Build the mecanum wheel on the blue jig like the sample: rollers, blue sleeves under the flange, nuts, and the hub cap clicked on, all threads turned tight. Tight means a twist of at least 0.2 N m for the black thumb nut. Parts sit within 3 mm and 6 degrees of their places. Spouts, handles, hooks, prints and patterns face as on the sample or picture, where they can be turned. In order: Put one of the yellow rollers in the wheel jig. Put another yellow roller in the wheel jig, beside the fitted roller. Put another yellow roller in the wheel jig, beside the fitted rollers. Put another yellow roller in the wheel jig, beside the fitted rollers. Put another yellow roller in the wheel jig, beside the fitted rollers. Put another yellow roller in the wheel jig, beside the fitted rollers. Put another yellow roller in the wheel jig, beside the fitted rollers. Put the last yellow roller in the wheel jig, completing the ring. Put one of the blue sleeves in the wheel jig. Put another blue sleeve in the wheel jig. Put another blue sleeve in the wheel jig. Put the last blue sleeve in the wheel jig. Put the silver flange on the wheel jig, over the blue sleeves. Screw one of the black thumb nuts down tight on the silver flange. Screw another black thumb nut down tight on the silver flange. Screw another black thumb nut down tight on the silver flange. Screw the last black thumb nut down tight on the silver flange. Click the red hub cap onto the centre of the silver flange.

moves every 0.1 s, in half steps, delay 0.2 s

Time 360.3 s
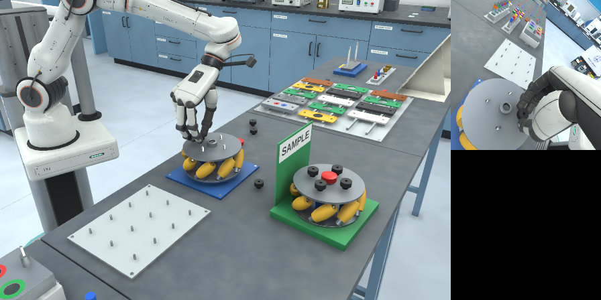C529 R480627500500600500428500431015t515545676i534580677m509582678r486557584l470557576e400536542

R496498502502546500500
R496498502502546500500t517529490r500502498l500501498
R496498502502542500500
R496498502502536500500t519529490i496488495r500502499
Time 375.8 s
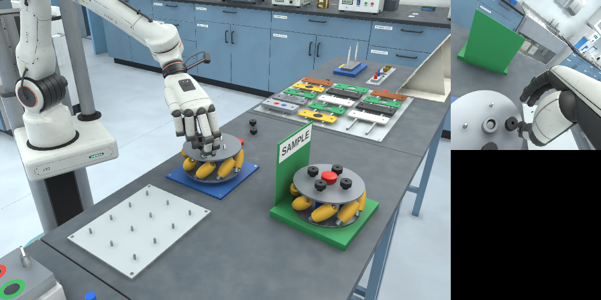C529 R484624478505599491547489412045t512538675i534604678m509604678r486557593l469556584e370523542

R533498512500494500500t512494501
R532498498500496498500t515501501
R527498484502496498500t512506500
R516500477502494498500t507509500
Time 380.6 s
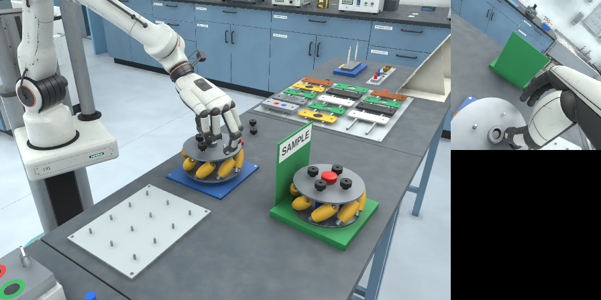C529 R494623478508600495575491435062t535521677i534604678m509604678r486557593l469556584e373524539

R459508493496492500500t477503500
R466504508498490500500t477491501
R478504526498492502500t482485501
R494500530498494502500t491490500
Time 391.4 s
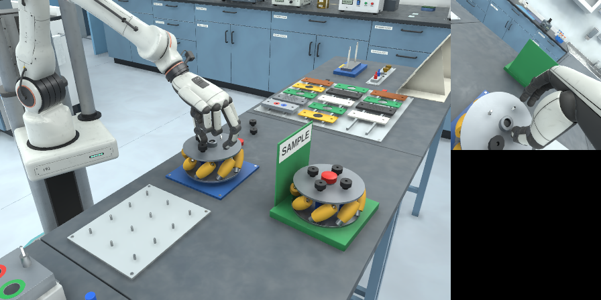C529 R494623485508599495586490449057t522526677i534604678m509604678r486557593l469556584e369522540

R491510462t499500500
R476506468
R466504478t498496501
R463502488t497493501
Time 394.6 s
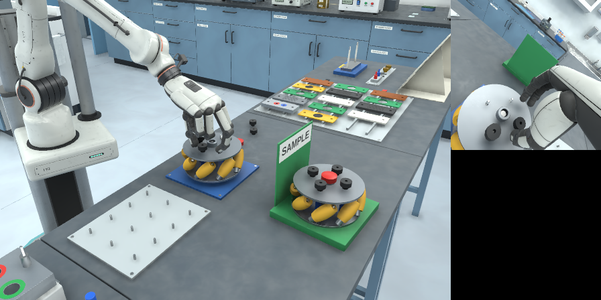C529 R488625483509599495586490449062t521521677i534604678m509605678r486557593l469556584e367522541

R496492502t500507499
R486480507t500508499
R486474507t500508499
R498484500t500504500
R506504496t500499500
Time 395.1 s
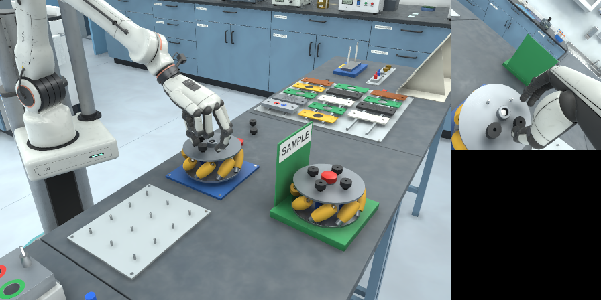C529 R487624484509599495586490449055t521527676i534604678m509605678r486557593l469556584e365521542

R504516498t500497500
R500518500
hold
R496510500t500498501
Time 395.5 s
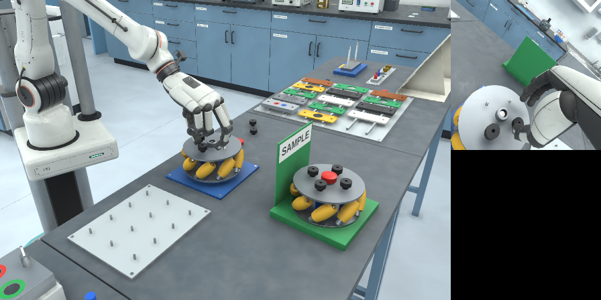C529 R487623484509599495586490449053t521530676i534604678m509605678r486557593l469556584e365522541

hold
Rt501498501
R496510500500498500500i500495500m500495500
R494510500500492502500i500490500m500490500
R492510501500486502500i500489500m500488500
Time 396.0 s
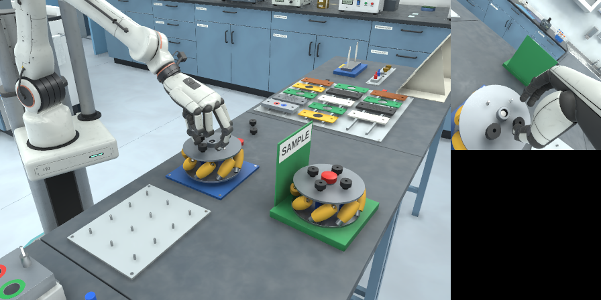C529 R487624484508600495586490449053t521530676i534604678m509604678r486557593l469556584e366522541

R490502501502480504500t500504500i500502500m500502500
R488496501502478504500t500509499i500504499m500505499r500501497l501500497
R490496503502478504500t500513498i499499499m500499499r500500496l501501496
R490498503502478506500t499501500i500499500m500499500r500500501l500500501
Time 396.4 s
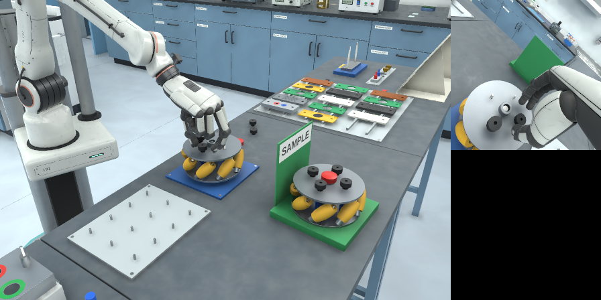C529 R486625484505600497591494460046t522530677i534597678m509597678r486557593l469556584e366522540

R490498503502476506500t499497501i500498501m500497501
R492502503504478506500i500498501m500497501
R494506500504486504500i500496500m500496500
R494506500502492502500t500505500i500499500m500499500
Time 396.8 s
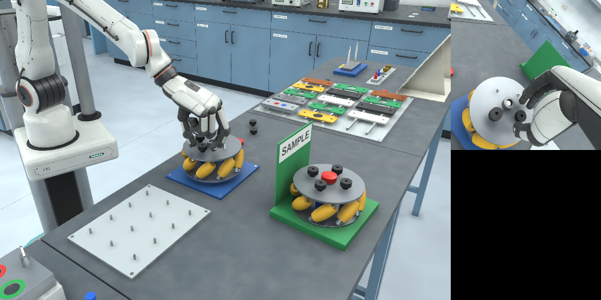C529 R484625485501600499597498476041t521533677i534596678m509596678r486557593l469556584e367522539

R494506502t501511498i500497499m500497499r500500497l501500498
R496504500t500505500i500498500m500498500r499500500l501500500
Ri500499500m500499500r500500501
Rt500504499i500498499m500498499r500500499l500500499
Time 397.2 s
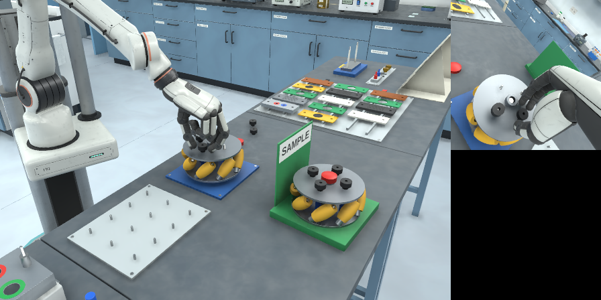C529 R483627485500600500598500481031t522540676i533592678m509592677r486557592l470556583e369523537

Rt499500500i500501500m500501500r500500501l500500501
Rt500505499i500498500m500498500r500500499l500500499
Rt501509498i500496499m500496499r500501496l501501497
Rt501516496i499492498m500492497r500500496
R498496500t502524492i498490497m499490496r500500496l501501496
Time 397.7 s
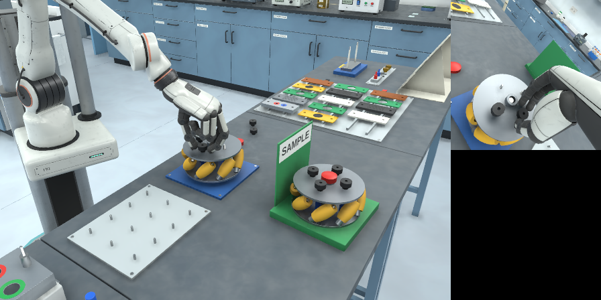C529 R483627485500600500598500481027t521542676i533590677m509590677r486557592l470556583e369523537

Rt502526491i499491497m499491496r500500496l501501497
R500496500t502526491i499490497m500490496r500501496l500501497
Rr500501496l500501497
Rm500490497r499501496l500501497
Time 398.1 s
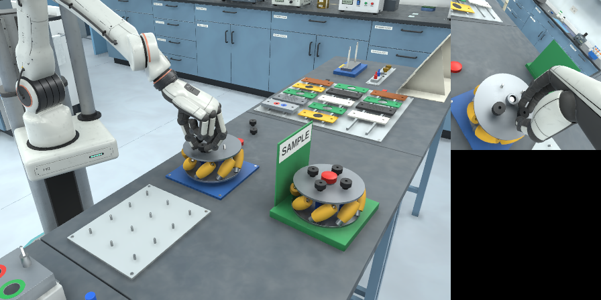C529 R483627486500600500598500481017t522547675i533585676m508585675r486558586l470557578e369523537

Rt502526491r499501496l500501497
Rl500501497
R500498500500506500500r500502498
R500498500500522500500
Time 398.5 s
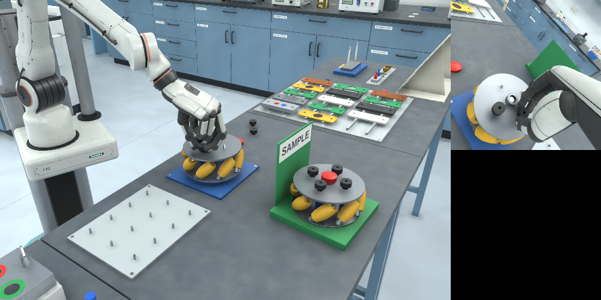C529 R483627485500600500598500481017t522546675i533584676m509585676r486559582l469559574e368523537

R500498500500534500500r500502498
R500498498500538500500
R500498498498538500500
R500498498498538500500
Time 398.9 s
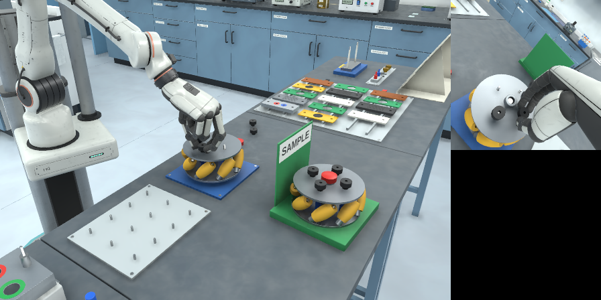C529 R483627486500600501593501464016t519547675i533584676m509585676r486561580l469559573e367522539

R500498498498538500500t508526492m499489495
R500498496498538500500
R498498496498542500500
R498498496500546500500t511526491m499488495
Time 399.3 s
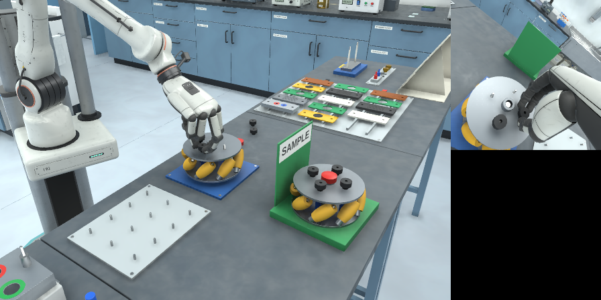C529 R483627486500600501580500440016t517547675i533583676m509586677r486561579l469559572e367522541

R498498496498548500500
R498498496498548502500
R500496496498548502500
R498496496498548500500t513525491i497491497
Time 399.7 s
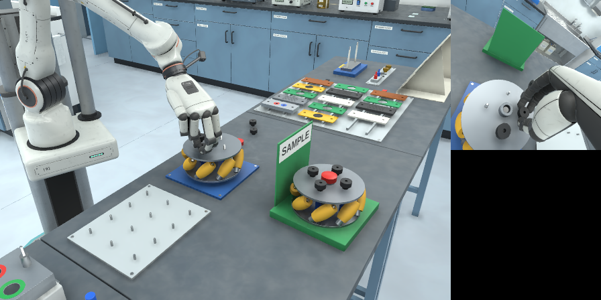C529 R483627486500600500556500417015t516548675i534584676m508585676r486561579l469559572e369522542

R498496496498548500500
R498498494500548502500
R498498494500542502500t515525491i497490497
R496498496500536502500
